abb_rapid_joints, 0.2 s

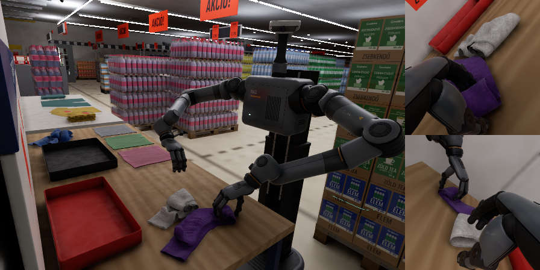R joints 35 70 -47 112 118 -41 -57, 508 -126 102, 7 33 -94, 18 92 34, 50, tips 17 13 123, 27 80 125, 6 80 125, -16 80 121. L joints 40 74 -86 124 -2 -37 83, 471 143 21, 11 -5 -99, -90 42 -12, 58, tips 17 -10 123, 27 -85 125, 6 -85 125, -16 -83 121. Torso joints 670. Base. Camera 1026 654 537, -61 -74 -29, -78 63 4
T_ROB_R: MoveAbsJ [34.7,70.5,-47.1,111.9,117.7,-41.1,-57.4], vmax, fine, tool0;
T_ROB_R: g_MoveTo 50.1;
T_ROB_R: Set_thumb [16.6,13.4,123.3];
T_ROB_R: Set_index [26.6,79.8,124.6];
T_ROB_R: Set_middle [5.6,80.2,124.6];
T_ROB_R: Set_ring [-15.5,80.0,120.9];
T_ROB_L: MoveAbsJ [39.6,74.4,-85.6,124.1,-2.4,-37.3,82.8], vmax, fine, tool0;
T_ROB_L: g_MoveTo 58.1;
T_ROB_L: Set_thumb [16.8,-10.3,123.5];
T_ROB_L: Set_index [27.0,-84.6,124.7];
T_ROB_L: Set_middle [5.6,-85.2,124.9];
T_ROB_L: Set_ring [-15.8,-82.5,121.0];
Set_torso [669.7];
Set_base [0.0,0.0,0.0];

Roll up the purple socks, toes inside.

T_ROB_R: g_MoveTo 50.5;
T_ROB_R: Set_thumb [16.6,13.1,123.3];
T_ROB_R: Set_index [26.2,80.1,124.6];
T_ROB_R: Set_middle [5.6,80.3,124.6];
T_ROB_R: Set_ring [-15.2,80.2,120.9];
T_ROB_L: MoveAbsJ [38.7,74.7,-85.2,124.2,-3.8,-37.0,83.5], vmax, fine, tool0;
T_ROB_L: g_MoveTo 49.1;
T_ROB_L: Set_thumb [16.8,-15.3,123.5];
T_ROB_L: Set_index [27.0,-79.7,124.8];
T_ROB_L: Set_middle [5.6,-80.2,124.9];
T_ROB_L: Set_ring [-15.9,-79.1,120.9];
